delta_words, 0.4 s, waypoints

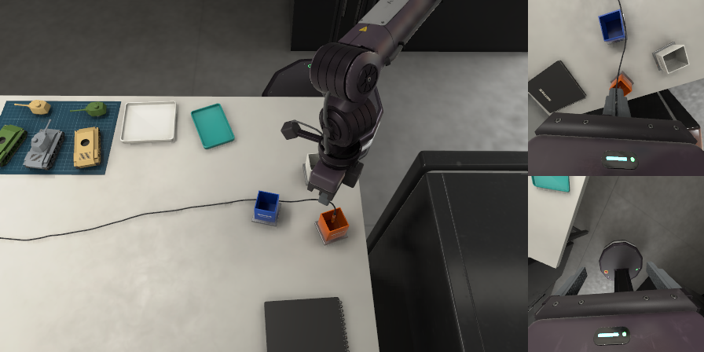R -42 583 912, 0 100 0, -57 0 82, 110. L 117 703 350, -4 99 -13, 49 13 86, 2. Camera 845, 0 87 49, 100 0 0

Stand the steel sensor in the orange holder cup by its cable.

R right 0 tipaway 0 L left 7 down 33 away 4 tipaway 0 close 2
